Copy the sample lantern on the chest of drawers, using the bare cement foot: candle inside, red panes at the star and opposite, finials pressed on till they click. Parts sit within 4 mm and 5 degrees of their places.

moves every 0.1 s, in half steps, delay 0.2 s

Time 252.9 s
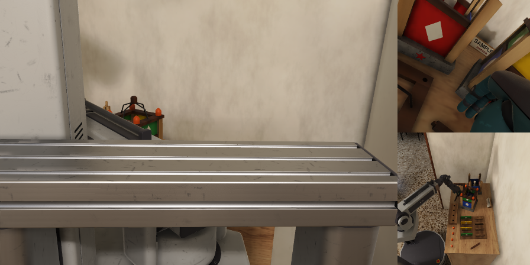C519 R420622516500600500545500589036t515522622i521573623m504573623r488573619l472575608e427571471

hold
hold
R502512502t500504500i500499500m500496500r500496500l500497500
R502526502500498500500t500506500i500497500m500494500r500495500l500495500
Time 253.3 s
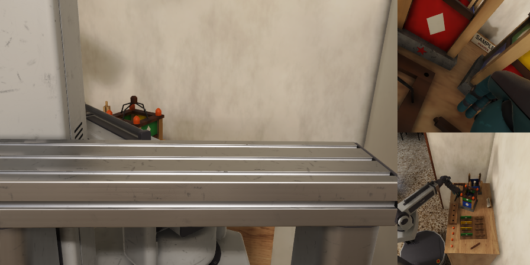C519 R420624516501600499545500589036t515522622i521573623m504573623r488573619l472575608e427574471

R500530502r500495500l500495500
R500528502t500504500i500497500m500494500r500495500l500494500
R502518502t500504500i500497500m500494500r500495500l500494500
Rt500504500i500497500m500494500r500495500l500494500
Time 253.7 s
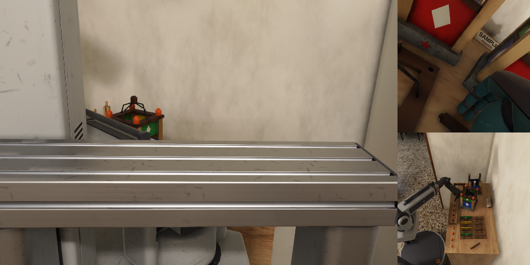C519 R420629516501600499544500590026t515528622i521570623m504568623r488568619l472570608e427577471

Rt500504500i500497500m500494500r500495500l500495500
Rt500504500i500497500m500494500r500495500l500495500
Rt500505500i500497500m500494500r500495500l500496500
Rt500505500i500497500m500494500r500495500l500496500
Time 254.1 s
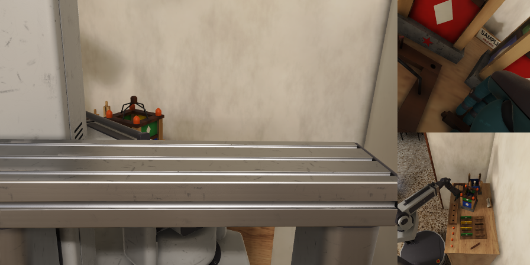C519 R420630516501600499544500590017t515531622i521566623m504560623r488562620l472563608e427579471

Rt500501500i500497500m500499500r500495500l500496500
Ri500496499m500500499r500495500l500495499
Ri500496499r500495500l501495499
hold
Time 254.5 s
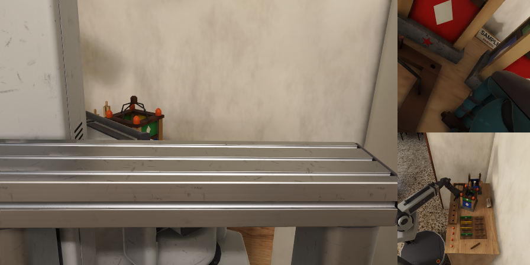C519 R420630516501600499544500590012t516532623i521563623m504556624r488555620l472557608e427579471

Ri500500501l500499500
hold
hold
Ri500498499
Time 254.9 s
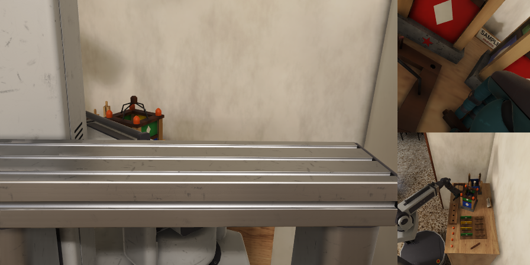C519 R420630516501600499544500590011t516532622i521560622m504556623r488552620l472554607e427579471

Ri500495499
Ri500501500
Rt500509497m500499499r500503500l500503500
Rt500510497i499500500m500498499l500502500
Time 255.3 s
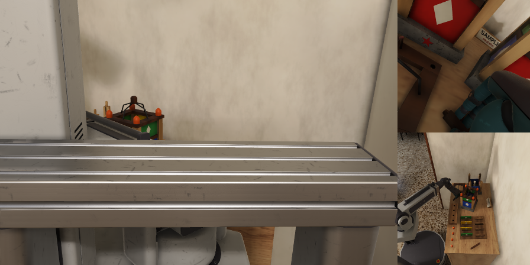C519 R420630516501600499544500590010t516532622i521559622m504556623r488552620l472554607e427579471

Rt500503500i500498500m500499500r500501500l500501500
Rt500497501m500499500r500498500l501497500
Rt500496501i501499500m500501500r500499500
Rt500496500l500501500
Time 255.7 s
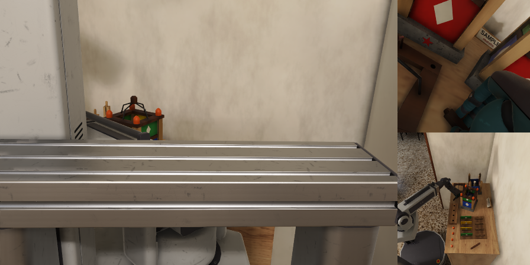C519 R420630516501600499544500590009t515535622i521561622m504557623r488554620l472555607e427579471

Ri500501500m500502500r500501500
Rt500495500i500503500m500503500r500503500l499504501
Rt500492500i500507500m500508500r500507500l499508501
Rt500488500i500510500m500511500r500516501l500510501
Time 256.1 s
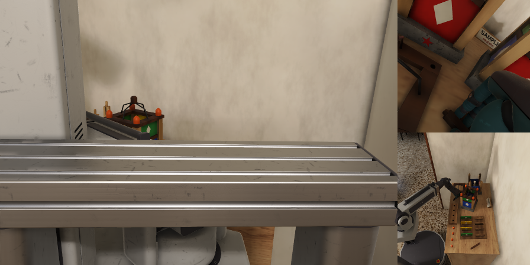C519 R420630516501600499544500590013t516532622i522561622m504558623r488553620l472555607e427579471

Rt499487500i499510500m500512500r500517500l500514500
Rt499489500r500511499l500509500
Ri500502500r500506499l501508499
Rl501505499
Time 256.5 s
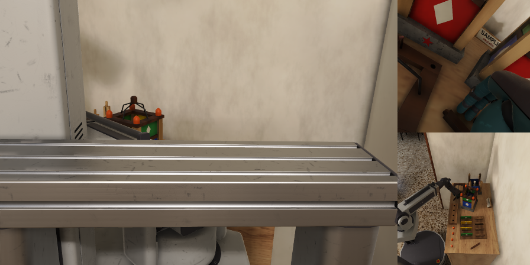C519 R420630516501600499544500590037t515520622i521572623m504571623r488570620l472568608e427579471

Rt500499500
Rt500501500l500502500
Rt500503500
Rt500504500
R502498502t500504500
R502488502t500504500
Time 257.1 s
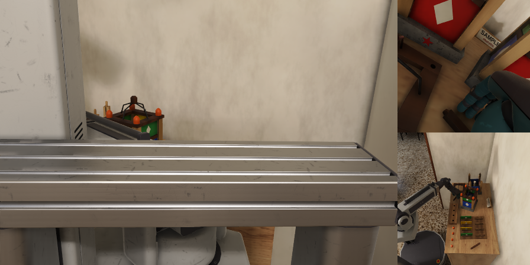C519 R420630516501600499544500590042t515516622i521573623m504573623r488574619l473575608e427579471

R500476502t500503500
R501470504
R502472502
R502482502
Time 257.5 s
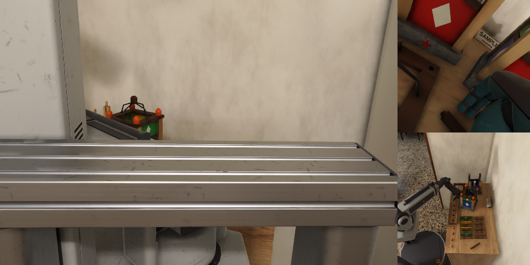C519 R420628516501600500544500590037t515521622i521573623m504573623r488574619l473575608e427577471

hold
hold
hold
hold
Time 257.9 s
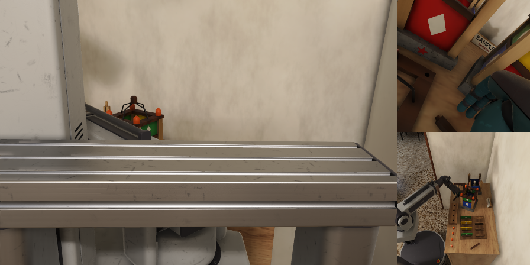C519 R420624516501600499544500590036t515521622i521573623m504573623r488574619l473575608e427574471

R502512500t500501500i500498500m500498500r500498500l500499500
R502526500t500505500i500495500m500495500r500495500l500495500
R500530500i500495500m500495500r500495500l500495500
R500526502t500505500i500495500m500495500r500495500l500494500
R502518502t500504500i500495500m500495500r500495500l500494500
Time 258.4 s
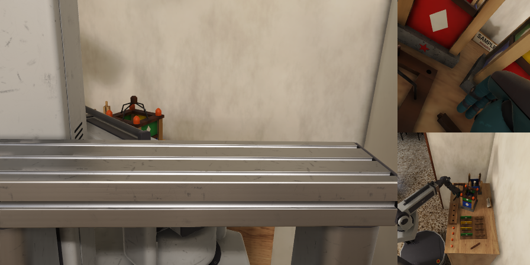C519 R420627516501600499544500590033t515523622i521570623m504571623r488572619l472573608e427576470

Rt500504500i500494500m500495500r500495500l500494500
Rt500504500i500494499m500495500r500495500l500495500
Rt500504500i500495499m500495500r500495500l500496500
Rt500505500m500495500r500495500l500496500
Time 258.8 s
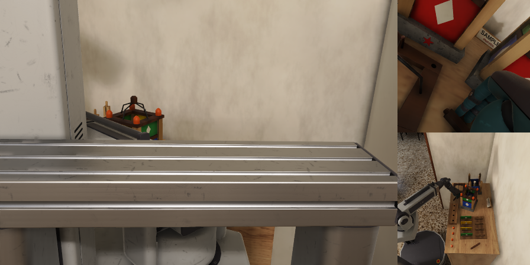C519 R420630516501600499544500590021t515528622i521564623m504564623r488565619l472565608e427579470

Rt500505500m500495500r500495500l500496500
Rt500505500m500495500r500495500l500496500
Rt500506500m500495500r500495500l500496500
Rt500502500i500504501m500499500r500497500
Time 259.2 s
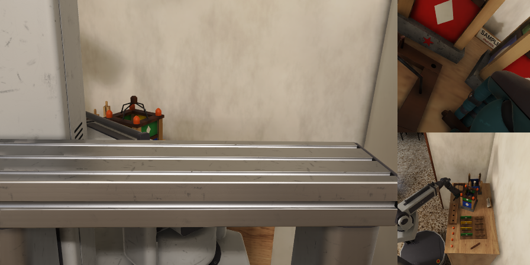C519 R420630516501600499544500590011t515532622i521559622m504558623r488559620l472560608e427579470

Rt501508497i499500500m500498499
Rt501514494i499496499m500496497
Rt501517493i499493498m500494497
Rt501515494i500493498
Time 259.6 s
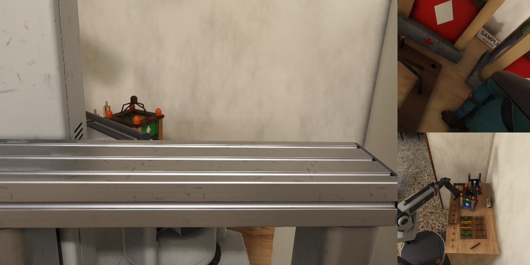C519 R420630516501600499544500590010t515534623i521561623m504557624r488555620l472556607e427579470

Ri500492498m501492497r500498500l500499500
Rr500499500
hold
Rt500515494r500498499
R500498502
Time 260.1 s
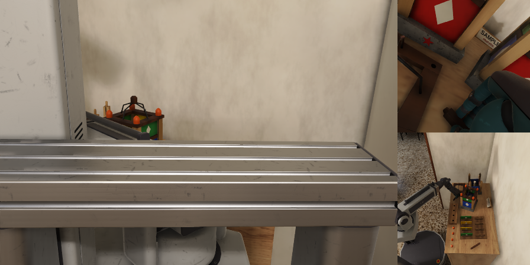C519 R420630516501600500544500590007t516537622i521561622m504557623r488554620l472555607e427579470

R500484502
R502466502
R507442503
R509422503
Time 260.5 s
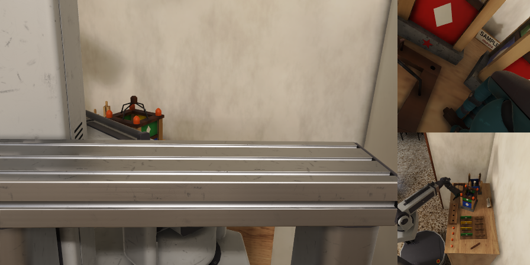C519 R419629516501600500544500590007t516536622i521561622m504556623r488553619l472555607e426578470

R514410502500504500500
R520406501500506500500
R533408500498506500500
R543410501498508500500t499514494m500492496
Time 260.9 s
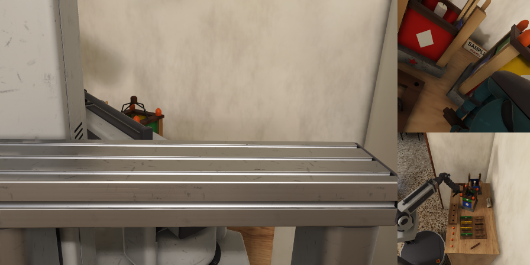C519 R422611516501600500546500589007t516536622i521561622m504556623r488553619l472555607e428566470

R555418501498512500500
R563422501498516500500
R567426503498516498500
R569426502500516498500
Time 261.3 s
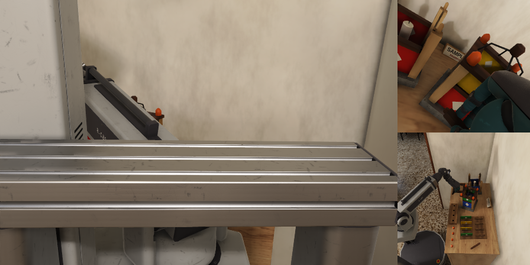C519 R431593515500600499552501585007t516536622i521560622m503556623r488553619l472555607e433550471

R567430501500514498500
R561434502498514498500
R549448502498512498500
R535464502500508500500
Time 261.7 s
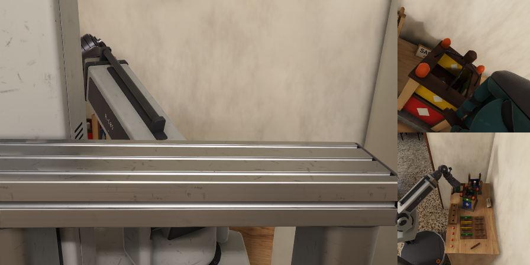C519 R445577515500600498561501579007t516536621i521560622m503556623r488553619l472555607e442538472

R519482503500504500500
R509494503t498514495
hold
hold
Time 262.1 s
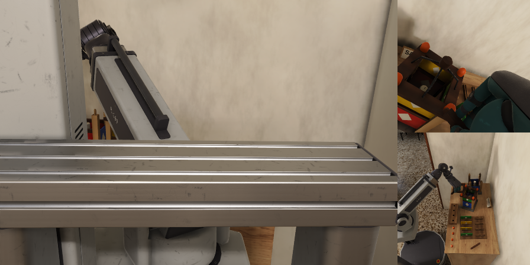C519 R450570515500600498565502576007t516536622i521560622m503556623r488553619l472555607e447531473

hold
B500504500
B500511500
B501519500
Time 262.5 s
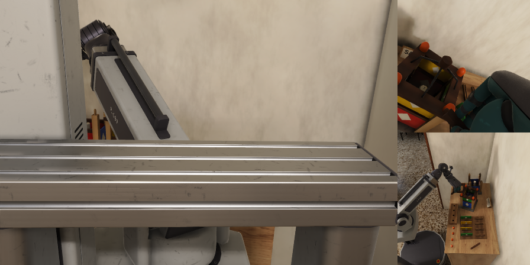C519 R451571515500600498565502576007t515536622i521560622m503556623r488553619l472555607e447531473

B501527500
B501534500
B502541500
B502548500
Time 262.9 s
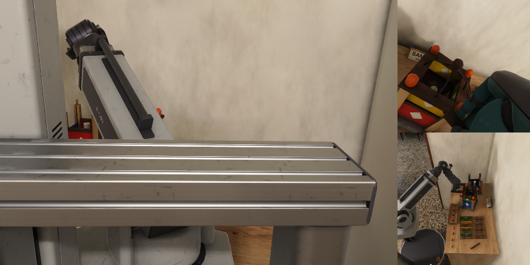C519 R442571515500600498565502576007t515536622i521560622m503556623r488553619l472555607e439531473

B502553499
B502558499
B502561500
B502563500
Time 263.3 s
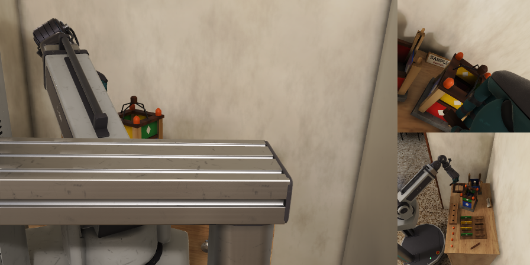C519 R421571515500600498565502576007t515536622i521560622m503556623r488553619l472555607e420531473

B502564500
B503564500
B503563499
B502561499
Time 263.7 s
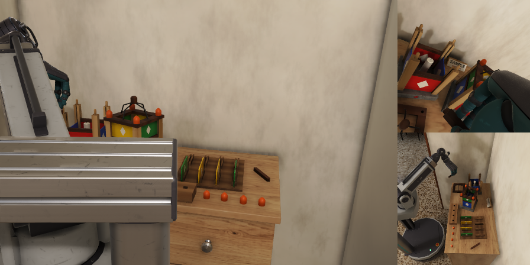C519 R394571515500600498565502576007t515536622i521560622m503556623r488553619l472555607e393531473

B502558500
B502553500
B502548500
B501541500
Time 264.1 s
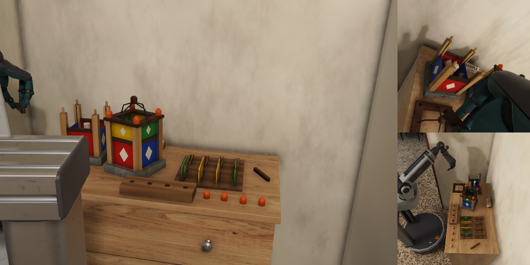C519 R368571514500600498565502576007t515536622i521560622m503556623r488553619l472555607e367531473

B501534500
B501526500
B501518500
B500510500
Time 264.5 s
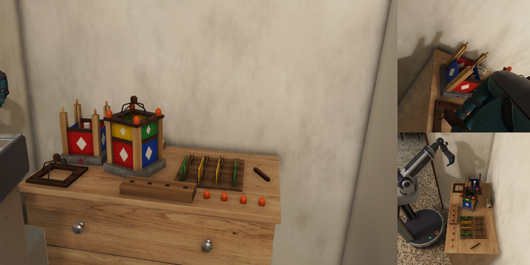C519 R352571514500600498565502576007t515536622i521560622m503556623r488553619l472555607e350531472

hold
Rt497514494m501492496
hold
hold
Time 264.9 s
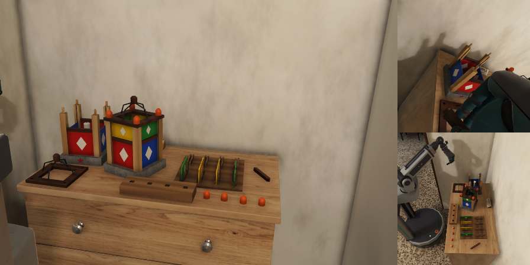C519 R348571514500600498565502576007t515536622i521560622m503556623r488553619l472555607e344531472

R511500518500506500500
R527500538498512500500
R545500561498520500500
R556502578498526498500
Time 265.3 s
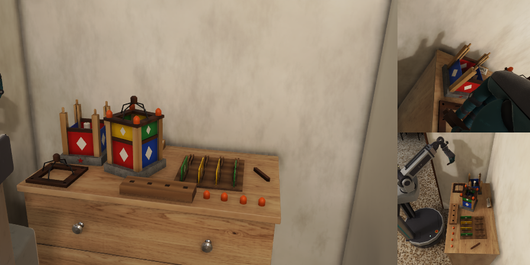C519 R350571516500600498567502574007t514536622i521560622m504556623r488553619l472555607e344531474

R562502589498530498500
R565500592498532498500
R564500590500532498500
R566502590500532498500
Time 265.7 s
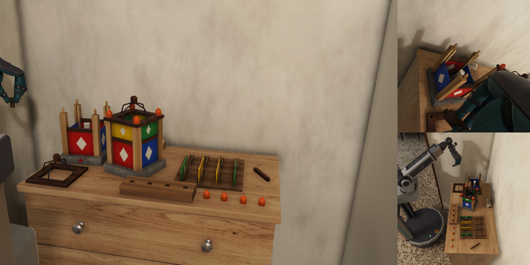C519 R361571533500600495580503560007t514536622i521560622m504556623r488553619l472555607e349530491

R567502592500532498500
R565502592500532498500
R564506590499532496500
R564510590499530496500
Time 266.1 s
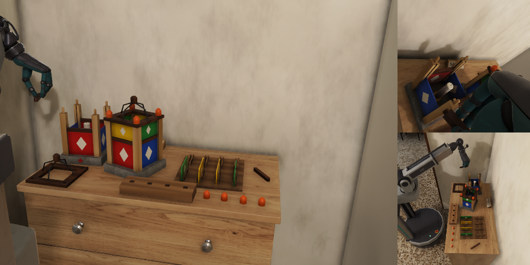C519 R375571552499600494592503539007t514536622i521560622m504556623r488553619l472555607e356529515

R559520585500528498500
R554530576500526498500
R537536550500518498500t499514495r500498499
R519536525500508498500
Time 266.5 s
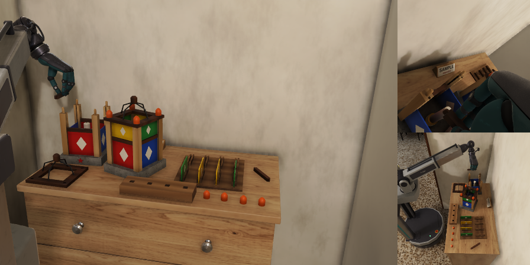C519 R387574570499600492598502518007t514536622i521559622m504556623r488553619l472555607e363530539

R505522507
hold
R502500500
hold
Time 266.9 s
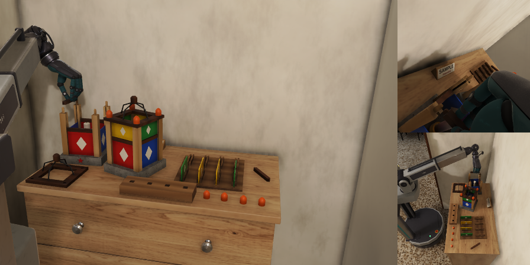C519 R391580575500600492599501512007t515535622i521559622m504556623r487553619l472555607e366536548

hold
hold
R500500500
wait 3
R502502500
R502506500500502500500
R502508500
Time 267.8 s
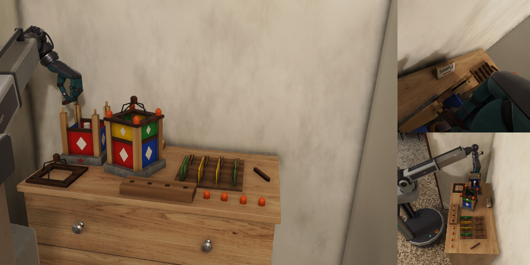C519 R391580575500600492599501512007t515535622i521559622m504556623r487553619l472555607e366536547

R500508500500502498500
R502510500
R502510500
R502510500500502500500
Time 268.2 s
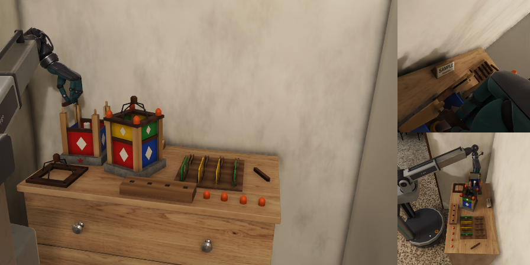C519 R390582574501600492599500511007t515535622i521559622m504556623r487553619l472555607e366538547

R502510500
R502510500500502498500
R502510500
R504508501
